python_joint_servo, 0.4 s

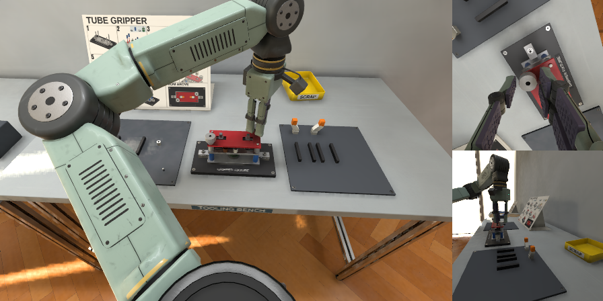R joints -47 107 70 108 68 103 55, 653 -79 974, 0 0 -100, -85 52 0, 33. Torso joints 590. Base. Camera 236 1 1319, 68 1 -73, 1 -100 0
arm.servo_j([-0.817, 1.863, 1.217, 1.878, 1.179, 1.802, 0.960])
arm.gripper.move(0.033)
torso.move(0.590)
base.move(0.000, 0.000, 0.000)

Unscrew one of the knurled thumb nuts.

arm.servo_j([-0.818, 1.858, 1.214, 1.879, 1.182, 1.804, 1.956])
